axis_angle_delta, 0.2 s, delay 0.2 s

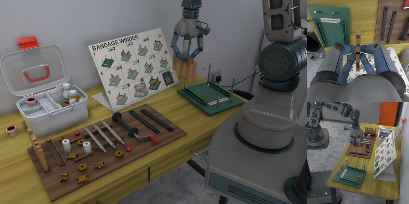R 423 -268 242, 5 -2 -100, 95 31 4, 15, tips 0 -17 156, 18 0 157, 0 18 157, -17 0 156. Base. Camera 32 637 624, 44 -73 -52, -86 -52 0

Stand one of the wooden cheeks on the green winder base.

position: -4.8 -10.2 1.8; rotation: -0.35 -0.19 -0.92 1.1; gripper: 0.0; thumb: 0.0 1.7 -0.9; index: -2.8 0.0 -1.8; middle: 0.1 -2.8 -1.7; ring: 2.5 0.0 -1.6
base: 0.0 0.0 0.0
